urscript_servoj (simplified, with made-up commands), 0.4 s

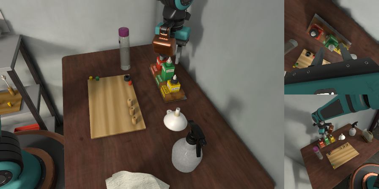R joints -1 8 109 -2 63 148, 702 -1 122, 1 -3 -100, 55 -83 3, 49. Camera 291 -460 522, 39 60 -70, 85 -52 2
servoj([-0.0095, 0.1369, 1.9004, -0.0360, 1.0923, 2.5845])
rq_move(141)

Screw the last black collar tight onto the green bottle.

servoj([-0.0135, 0.1066, 1.8777, -0.0294, 1.1371, 2.5234])
